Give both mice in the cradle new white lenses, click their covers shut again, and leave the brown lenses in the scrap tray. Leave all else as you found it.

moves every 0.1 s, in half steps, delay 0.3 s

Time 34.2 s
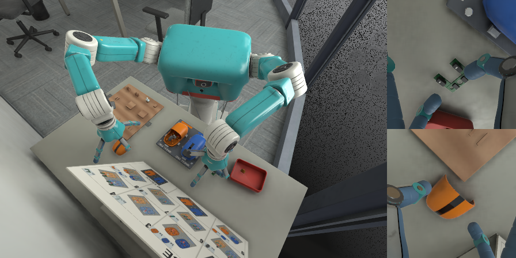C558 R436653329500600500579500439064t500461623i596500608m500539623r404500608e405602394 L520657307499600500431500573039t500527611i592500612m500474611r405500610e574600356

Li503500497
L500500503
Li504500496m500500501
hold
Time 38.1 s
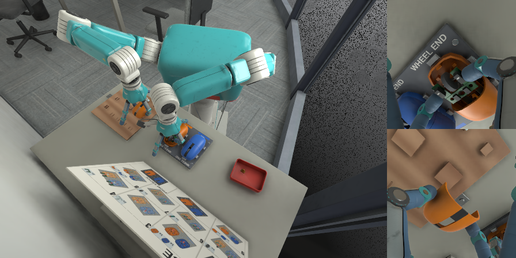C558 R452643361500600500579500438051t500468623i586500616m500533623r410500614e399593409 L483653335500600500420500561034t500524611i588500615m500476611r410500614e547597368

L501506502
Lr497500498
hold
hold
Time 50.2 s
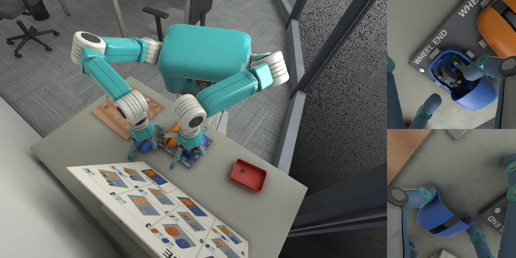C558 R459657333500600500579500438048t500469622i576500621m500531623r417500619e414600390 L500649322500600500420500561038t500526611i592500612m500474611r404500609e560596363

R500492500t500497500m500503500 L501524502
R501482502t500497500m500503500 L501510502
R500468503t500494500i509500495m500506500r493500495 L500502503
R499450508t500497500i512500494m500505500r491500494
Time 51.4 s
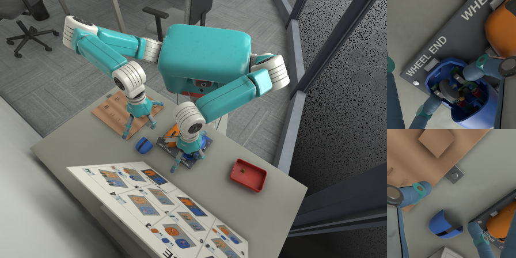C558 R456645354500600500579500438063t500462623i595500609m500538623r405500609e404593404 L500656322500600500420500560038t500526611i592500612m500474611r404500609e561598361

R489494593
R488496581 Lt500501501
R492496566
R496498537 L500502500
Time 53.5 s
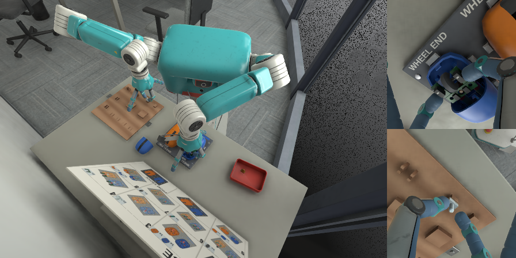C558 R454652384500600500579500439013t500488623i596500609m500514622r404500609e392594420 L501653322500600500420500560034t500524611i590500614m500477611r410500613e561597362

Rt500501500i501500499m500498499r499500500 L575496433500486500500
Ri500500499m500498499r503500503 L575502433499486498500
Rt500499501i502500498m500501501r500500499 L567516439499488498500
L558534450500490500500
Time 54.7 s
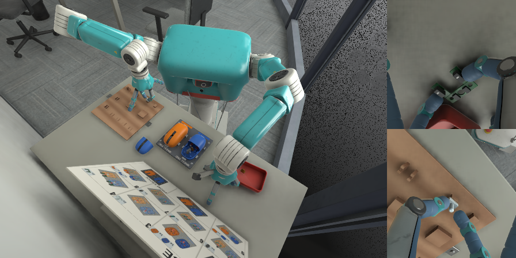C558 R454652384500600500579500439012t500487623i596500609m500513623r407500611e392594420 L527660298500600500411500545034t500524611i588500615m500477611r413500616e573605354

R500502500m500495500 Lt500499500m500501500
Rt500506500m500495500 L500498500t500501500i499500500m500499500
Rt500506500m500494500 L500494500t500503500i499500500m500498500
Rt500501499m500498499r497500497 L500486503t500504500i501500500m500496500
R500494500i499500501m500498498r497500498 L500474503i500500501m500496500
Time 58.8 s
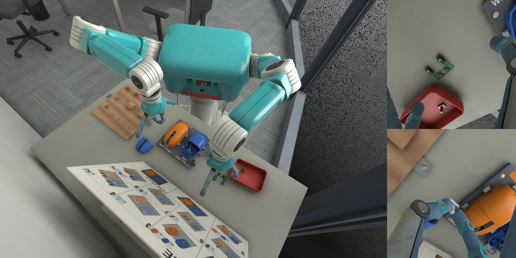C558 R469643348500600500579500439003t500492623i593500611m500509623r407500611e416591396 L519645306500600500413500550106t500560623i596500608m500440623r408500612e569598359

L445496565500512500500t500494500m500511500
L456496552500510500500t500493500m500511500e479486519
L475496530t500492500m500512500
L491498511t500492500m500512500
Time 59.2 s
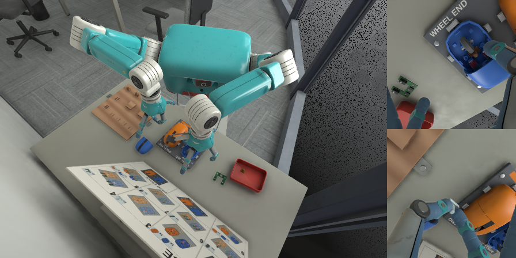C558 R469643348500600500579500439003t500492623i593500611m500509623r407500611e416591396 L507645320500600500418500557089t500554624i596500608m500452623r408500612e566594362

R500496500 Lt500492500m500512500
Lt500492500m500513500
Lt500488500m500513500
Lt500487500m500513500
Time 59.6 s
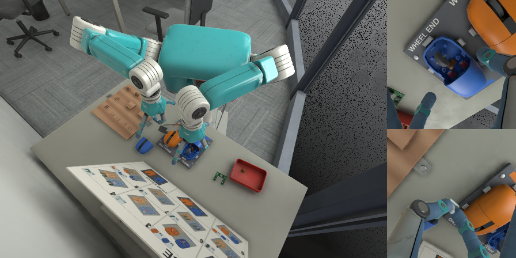C558 R469643348500600500579500439003t500492623i593500611m500509623r407500611e416591396 L502645325500600500420500560064t500543624i596500608m500466624r408500612e563592365

Lt500487499m500513499
Lt500487499m500513499
Lt500487499m500506499
Lt500488500m500505500
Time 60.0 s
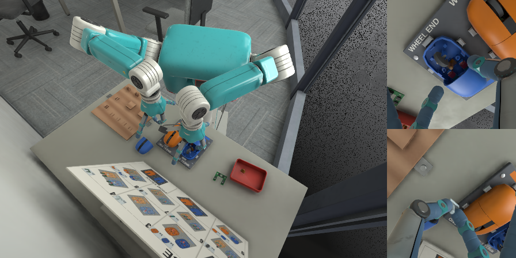C558 R469643348500600500579500439003t500492623i593500611m500509623r407500611e416591396 L502645325500600500420500560035t500529624i596500608m500481624r408500612e563592365

Lt500489500m500503500
Lt500500499i499500501m500505498r497500497
Lt500498500i501500500m500502500r496500496
L501502502t500498500i500500501m500503499r496500497
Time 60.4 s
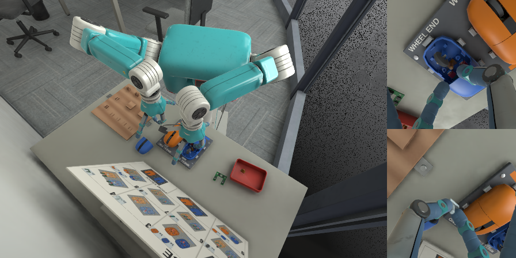C558 R469643348500600500579500439003t500492623i593500611m500509623r407500611e416591396 L503645325500600500420500560013t500514623i596500608m500488623r408500612e563592365

L501506502t500496499i497500502m500502499r498500498
L500510500t500498500i499500500m500499500r496500497
L500512500t500499499m500502499r498500498
L500512503i501500499r501500501
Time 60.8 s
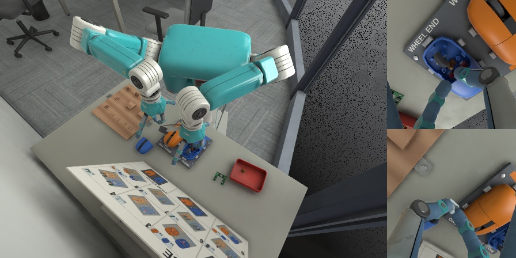C558 R469643348500600500579500439003t500492623i593500611m500509623r407500611e416591396 L503646325500600500420500560008t500512623i597500608m500491623r406500611e563592364

L501510502t500500501i504500497m500500501r499500499
L501510502t500499500i503500498m500501500r502500501
L501512502i502500498r502500502
L501516502t500499501i503500497m500498501r498500499
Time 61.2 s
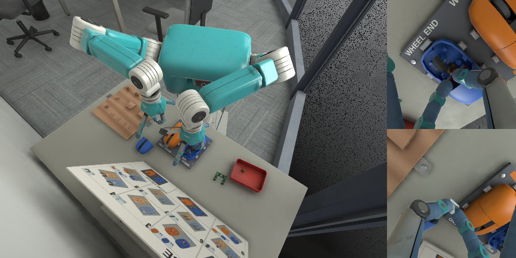C558 R469643348500600500579500439003t500492623i593500611m500509623r407500611e416591396 L502649325500600500420500560005t500511622i592500612m500493622r405500610e564593364

L501518502t500500501
L500510503
Lm500497501
hold
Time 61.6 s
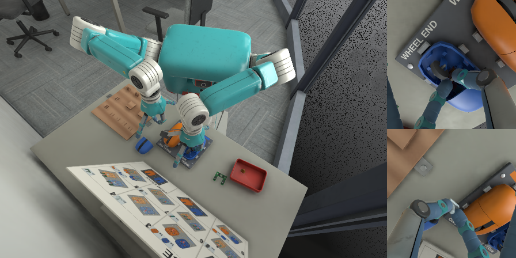C558 R469643348500600500579500439003t500492623i593500611m500509623r407500611e416591396 L503652325500600500420500560005t500510623i595500610m500492622r405500609e564594363

Lm500496502r498500498
Lt500502501m500496502
Rt500502499 Lt500501500m500498501r499500499
Rt500503499i499500501m500497499 Lt500499500i498500502m500501500r500500499
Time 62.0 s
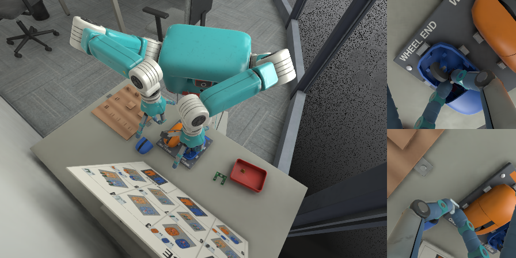C558 R469643348500600500579500439003t500492623i593500611m500509623r407500611e416591396 L503653325500600500420500559003t500509622i596500608m500492622r405500610e564594363

Ri498500502r501500501 L501504502i496500503r501500501
Lt500499500i496500504
Li496500503
Ri500500499m500496498
L498502501
L498486501i499500501r501500501
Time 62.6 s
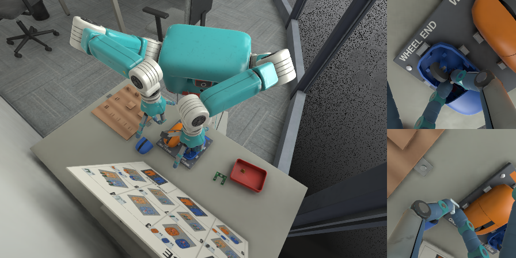C558 R469643348500600500579500439003t500493623i592500612m500509623r407500612e416591396 L503653325500600500420500559002t500508623i593500611m500493622r407500611e564594363

L501466502
R506496498 L503450500t500498499i499500501m500502499
R513496494 L506450498
R522498487 L516466491
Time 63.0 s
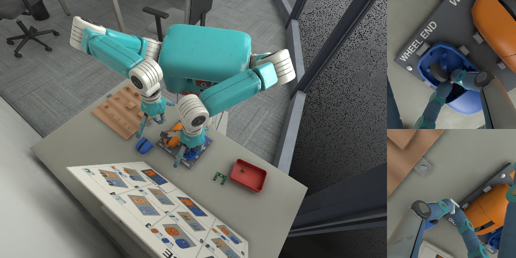C558 R469643348500600500579500439003t500493623i589500614m500509623r408500612e416591396 L503651325500600500420500559004t500509623i591500613m500492623r407500611e564594363

R529498482 L527480486
R539498475e543500478 L540490480e526494499
R546496468e553502475 L548496474e531496496
R556496461e564508470 L558496467e540500491
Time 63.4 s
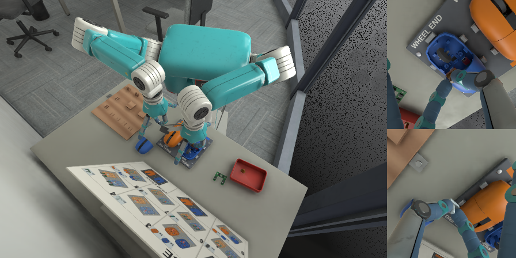C558 R472643346500600500579500439003t500493623i589500615m500509623r408500612e418592394 L504643324500600500420500560003t500509623i590500614m500492623r407500612e564592364

R564498458e574514466 L567498463500502500500e546504490
R564498458e576518469 L575498457e548506489
R560498461e575522472 L580498454500500500500e548508489
R552498466e570522478 L577496456e542510490
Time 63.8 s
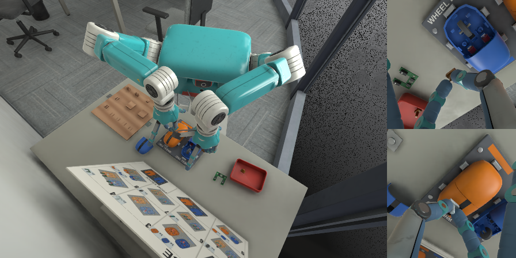C558 R483642337500600500579500439003t500493623i589500615m500509623r408500612e434593386 L516642317500600500420500560003t500509623i590500614m500492622r407500612e574592362

R545498471e562522484 L570496461e537512494
R534496476e552520488 L560496468e529510492
R525498483e540516491 L549496473e521508495
R516508491 L538498478
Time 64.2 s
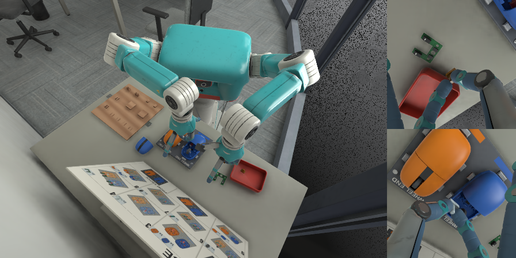C558 R496643329500600500579500439003t500493623i589500615m500509623r408500612e450598382 L533643307500600500420500560003t500509623i590500614m500492622r407500612e583594360

R509520496 L529502485
R503518498 L518514490
R501508502 L509524496
L503518500
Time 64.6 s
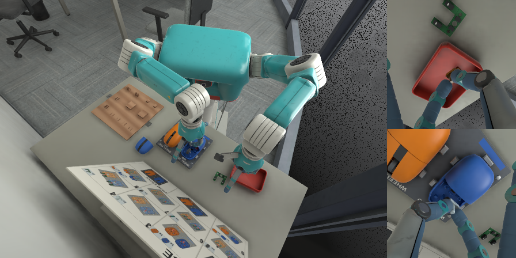C558 R501644325500600500579500439003t500493623i589500615m500509623r408500612e455601380 L544643301500600500420500560003t500509623i590500614m500492622r407500612e587596359

R500498503500502500500
hold
hold
R500510503 L501516502
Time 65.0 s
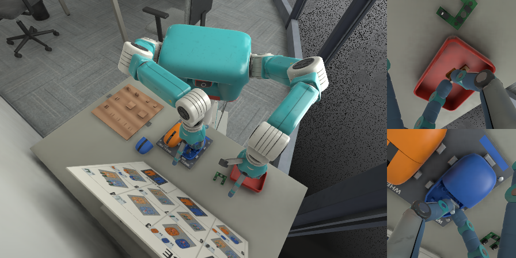C558 R501646325500600500579500439003t500493623i589500615m500509623r408500612e455601380 L546647300500600500420500560003t500509623i590500614m500492622r407500612e589597358

R500522503 L500534503
R498520501 L501534502
R500512503 L501522502498500501500
R500510503 L500510503
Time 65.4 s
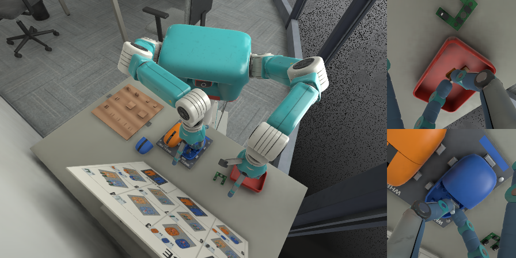C558 R501648325500600500579500438003t500493623i589500615m500509623r408500612e454602379 L546650300500600500420500560003t500509623i590500614m500492622r407500612e590598357

R501512502 Lt500499500m500503499
hold
hold
hold
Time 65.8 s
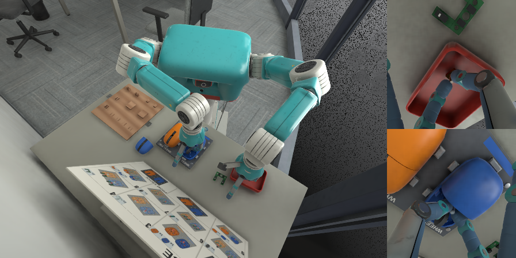C558 R501652325500600500579500438003t500493623i589500615m500509623r408500612e452603378 L546654300500600500420500560003t500509623i590500614m500492622r407500612e591599357

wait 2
Rt500501499i502500499m500499499 Lm500502499
R501498502t500501500i501500500m500499500 L501496502t500501500m500500501
Rt500498500m500502500 L501494502t500502500m500498500
R501494502t500497500m500503500 L500492500t500503500m500497500
R500484503t500496500m500504500 L498482501t500504500m500496500
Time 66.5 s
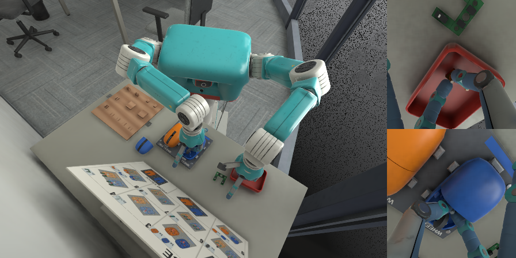C558 R501652325500600500579500438002t500493623i589500614m500508623r408500612e452603378 L546654300500600500420500560003t500509623i590500614m500492623r407500612e591599357

R500474503 L500470503i502500498m500495500r499500499
R500464503t500497500i503500498r499500499 L500458503i504500497r498500498
R501462502i505500496r498500498e516486509 L501456502i505500496r497500497
R501474502r497500497 L501472502
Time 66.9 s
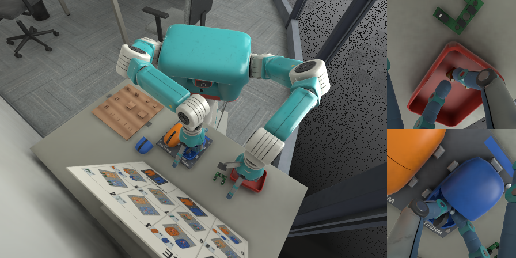C558 R501651325500600500579500438008t500490623i588500615m500511622r408500612e453603379 L546652300500600500420500560010t500513623i590500614m500489623r407500612e590598358

R501488502i505500496 L501488502i502500498
Ri504500496 Li502500498r498500498
Rr495500495
Ri502500498 Lt500501500m500499501r497500497
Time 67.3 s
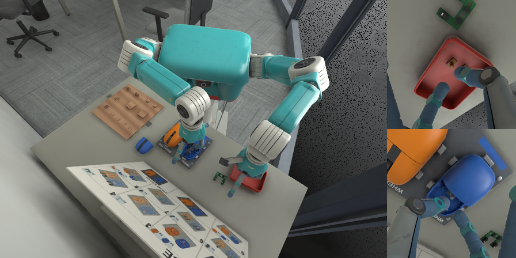C558 R501645326500600500579500438011t500488623i592500612m500512623r408500612e455601380 L546645300500600500420500560014t500514623i595500610m500486623r408500612e589597358

Ri502500498 Lt500509503m500491503
Ri502500498r497500497 Lt500527506m500472506r494500495
Rr497500497 Lt500543503m500454503
Lt500548497m500450497
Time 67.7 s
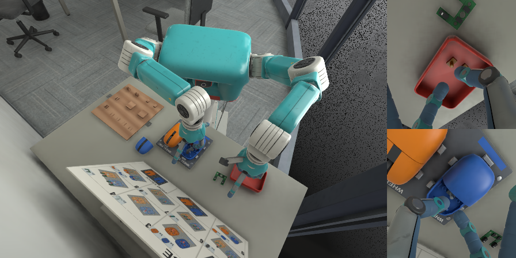C558 R501645325500600500579500438011t500488623i593500611m500512623r407500612e455601380 L546645300500600500420500560016t500515623i596500608m500486623r409500613e589597358

Ri502500498 Lt500535494m500464494r498500498
Ri502500498
Ri502500498
hold
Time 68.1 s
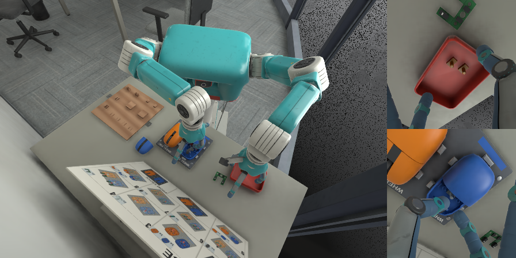C558 R501645325500600500579500438011t500488623i592500613m500512623r408500612e455601380 L546645300500600500420500560108t500561627i596500608m500440627r404500609e589597358

hold
R475490520t500495500i504500497m500505500 L476502500500494500500t500495500m500504500
R446482538t500487500m500513500 L449506497500488500500t500487500m500512500e450508491
R419482534t500479500m500521500 L429510496500482500500m500512500e431510492
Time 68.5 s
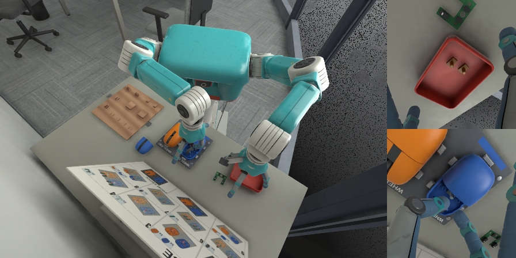C558 R501645325500600500579500438011t500488623i590500614m500512623r408500612e455601380 L546645300500600500420500560126t500573623i596500608m500428623r404500609e589597358

R407488521t500478500i503500497m500523500 L426514495500480500500t500490500m500511500e427520490
R399492509t500485500i503500497 L441522495500484500500t500493500m500511500
R395496503i503500497m500510500 L462526497500490500500t500495500m500512500
R397496499i502500498e430504522 L483516500500494500500t500495500m500511500
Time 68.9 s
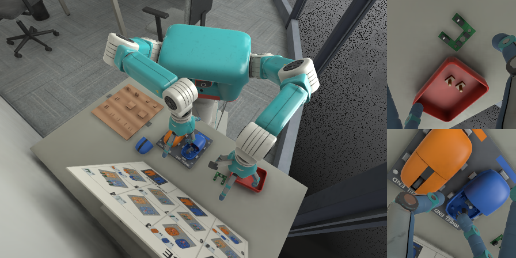C558 R488642331500600500579500438040t500472623i593500611m500526623r408500612e437595385 L534647299500600500414500551108t500561623i596500608m500439623r404500609e576600356

R403500497e438506523 Lt500494500m500511499
R430520497e453512513 Lt500493500m500512495
R461542500i504500496e467516506 Lt500492500m500512492
R484530501 Lt500492500m500513489
